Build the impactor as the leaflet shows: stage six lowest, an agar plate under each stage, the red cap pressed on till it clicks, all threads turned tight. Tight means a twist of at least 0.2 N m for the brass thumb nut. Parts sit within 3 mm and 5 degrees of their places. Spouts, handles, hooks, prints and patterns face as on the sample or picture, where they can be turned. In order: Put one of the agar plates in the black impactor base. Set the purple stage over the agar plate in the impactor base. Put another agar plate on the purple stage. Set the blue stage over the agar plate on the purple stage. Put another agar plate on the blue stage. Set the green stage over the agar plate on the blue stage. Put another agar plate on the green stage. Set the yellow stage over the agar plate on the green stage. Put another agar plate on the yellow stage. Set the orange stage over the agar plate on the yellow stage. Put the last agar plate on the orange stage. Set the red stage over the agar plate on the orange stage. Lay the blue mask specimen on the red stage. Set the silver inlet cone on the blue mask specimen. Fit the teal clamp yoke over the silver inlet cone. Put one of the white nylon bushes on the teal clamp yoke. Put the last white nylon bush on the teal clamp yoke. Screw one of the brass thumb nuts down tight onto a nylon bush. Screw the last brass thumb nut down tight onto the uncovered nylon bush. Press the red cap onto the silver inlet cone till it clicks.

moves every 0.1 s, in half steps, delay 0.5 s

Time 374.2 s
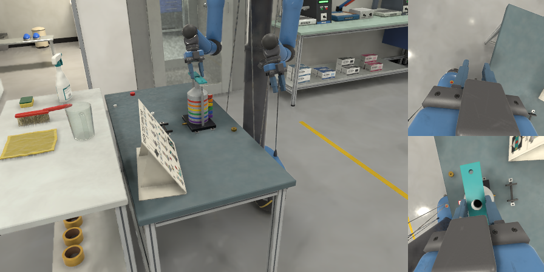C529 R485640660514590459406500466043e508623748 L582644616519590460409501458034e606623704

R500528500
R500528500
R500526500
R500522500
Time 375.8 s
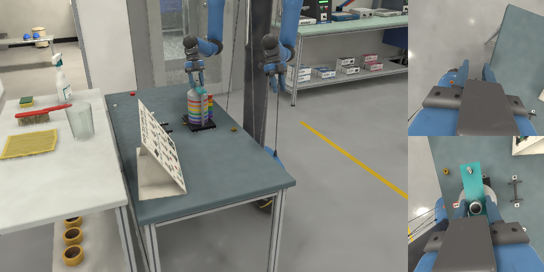C529 R485653660514590459406500467043e510624752 L582644616519590460409501458034e606623704

hold
R500474500
R498450500
R498442500500502500500
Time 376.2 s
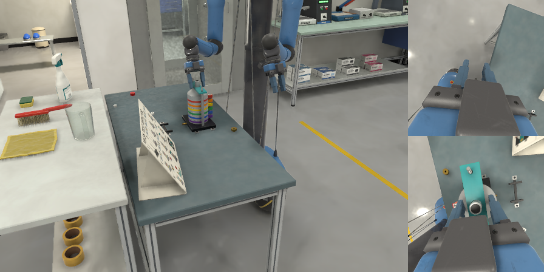C529 R485653660514590459406500467057e511624752 L582644616519590460409501458034e606623704

R494448502500506498496
R474464507500512498500
R453484514500516500500
R439502521500516500500
R435514523500512500496
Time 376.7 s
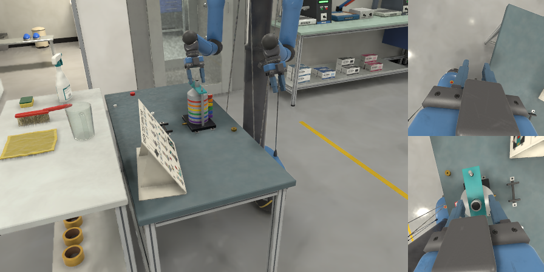C529 R485646660514590459405500467057e510623751 L582644616519590460409501458034e606623704

R429524526502512502500
R423532528502512502495
R422540532500512500500
R422548534500512500500
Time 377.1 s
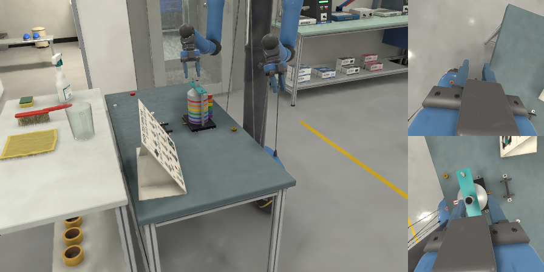C529 R478639662511590457403500476053e508623748 L582645616519590460409501458034e606623704

R424556536500512502500
R426560538502512502500
R428564540502512502500
R430566538502512502500
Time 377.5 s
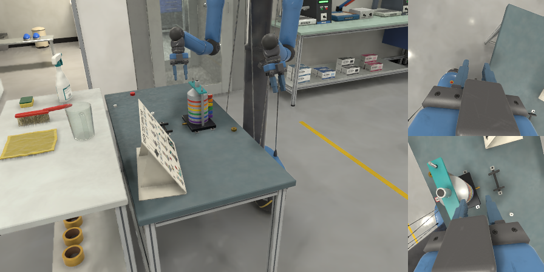C529 R461646668507590457401500485044e506623749 L582644616519590460409501458034e606623704

R432568537502512502500
R434568539502512502500
R434570539500514500500
R438570537500514500500
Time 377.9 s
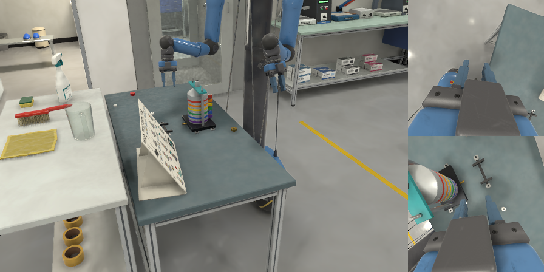C529 R445658676503590457400501494044e504623750 L582644616519590460409501458034e606623704

R446570533502514502500
R453566526502514502500
R469554518502514502500
R486540509502512500500
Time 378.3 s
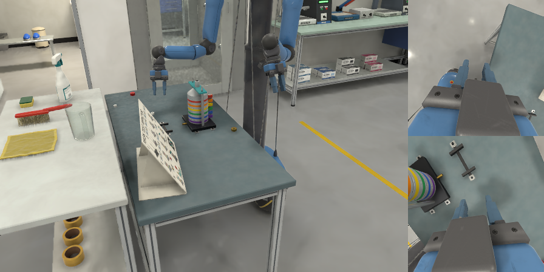C529 R429673684499591458400500503044e500623749 L582644616519590460409501458034e606623704

R496520504502508500500
hold
hold
hold
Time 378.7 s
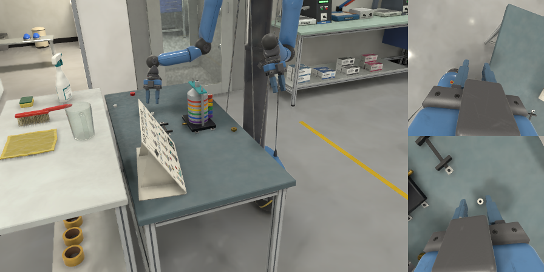C529 R417690691494591459401500515044e493621748 L582644616519590460409501458034e606623704

R500518498500500500497
R500534498
R502536498
R502534500
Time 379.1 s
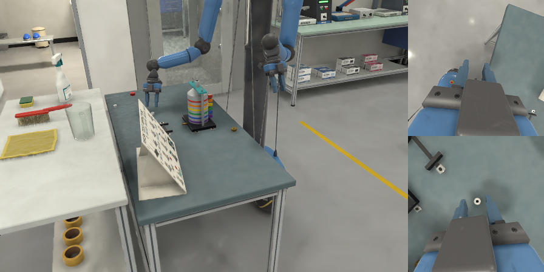C529 R417692692493591460402500518044e492621747 L582644616519590460409501458034e606623704

R500528500500500502497
R500520500
R500510500500500500497
hold
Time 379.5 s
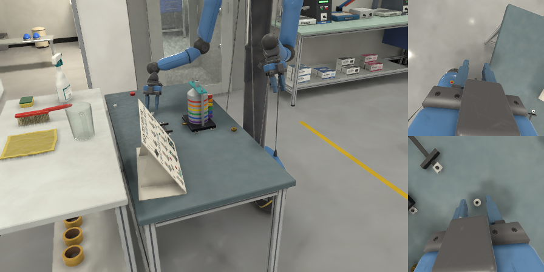C529 R417697691493591460402500518044e491621747 L582644616519590460409501458034e606623704

R500500500500500500497
hold
R502500502500500500497
hold
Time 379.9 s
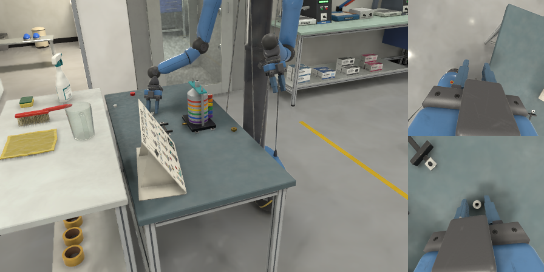C529 R417703691492591460402500518035e489620746 L582644616519590460409501458034e606623704

R500498500500500500497
hold
R500500500500500500497
hold
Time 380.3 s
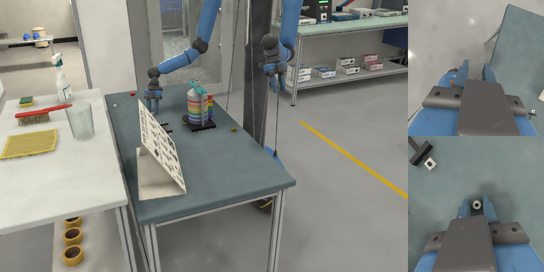C529 R417703691492591460402500518029e489620746 L582644616519590460409501458034e606623704

R500500500500500500497
hold
R500498500500500500497
hold
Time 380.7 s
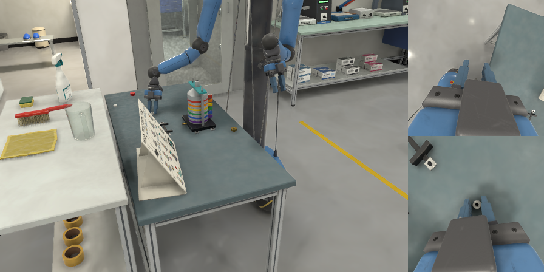C529 R417703691492591460402500518023e489620746 L582644616519590460409501458034e606623704

hold
hold
hold
R500474500
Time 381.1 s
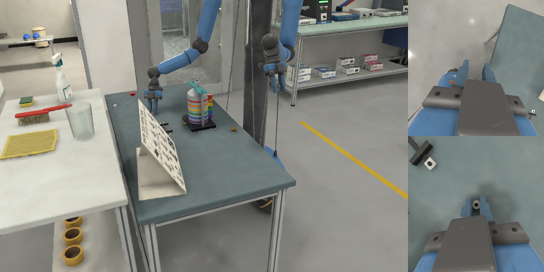C529 R417703691492591460402500518019e489620746 L582644616519590460409501458034e606623704

R504446496
R521428483500504500500
R542422468500506500500
R556422455500506500500
R563426449
R565432447500502500500
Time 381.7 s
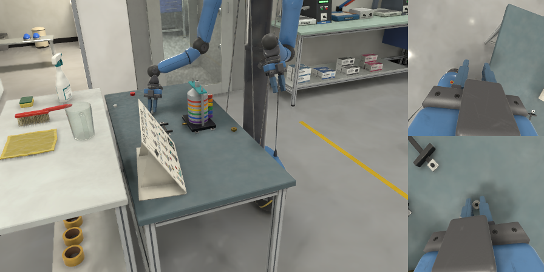C529 R417697691492591460402500518019e491621747 L582644616519590460409501458034e606623704

R565434447498504500500
R567434447
R569436446500502498500
R569436446500502498500
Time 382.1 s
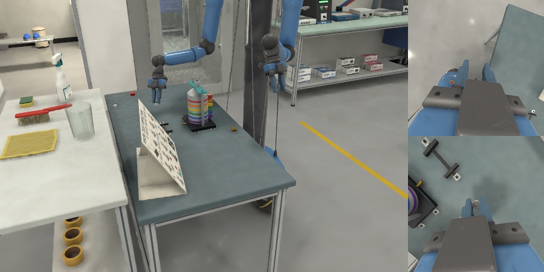C529 R429680682490591461403499522019e501623749 L582644616519590460409501458034e606623704

R569438446500504500500
R571440446
R573440446498502498500
R577442448498502498500
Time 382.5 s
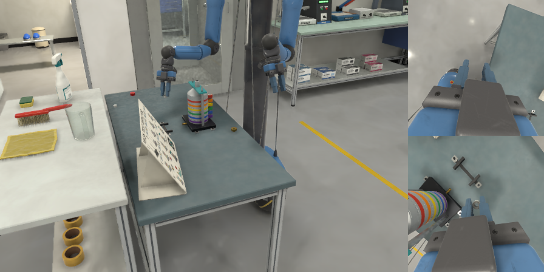C529 R441668672489591460403499525019e505623750 L582644616519590460409501458034e606623704

R580448452500502500500
R580452454500502500500
R582456456500504498500
R582466458
